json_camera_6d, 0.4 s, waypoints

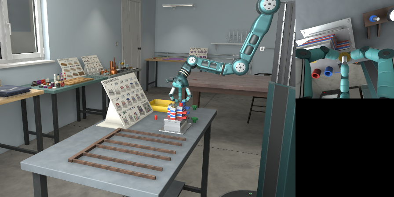R 188 22 1634, -1 97 22, 91 -8 40, 29, tips 0 -23 136, 20 11 136, -19 11 136. Base. Camera 1316, 1 -98 -22
{"arm": {"position": [0.188, 0.022, 1.634], "rotation": [-0.410, -0.206, 0.888, 0.912, -0.085, 0.401], "gripper": 0.029, "thumb": [0.000, -0.023, 0.136], "index": [0.020, 0.011, 0.136], "middle": [-0.019, 0.011, 0.136]}, "base": [0.000, 0.000, 0.000]}

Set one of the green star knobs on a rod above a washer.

{"arm": {"position": [0.188, 0.007, 1.630], "rotation": [-0.410, -0.206, 0.889, 0.912, -0.085, 0.401], "gripper": 0.030, "thumb": [0.000, -0.023, 0.136], "index": [0.020, 0.011, 0.136], "middle": [-0.020, 0.012, 0.136]}, "base": [0.000, 0.000, 0.000]}
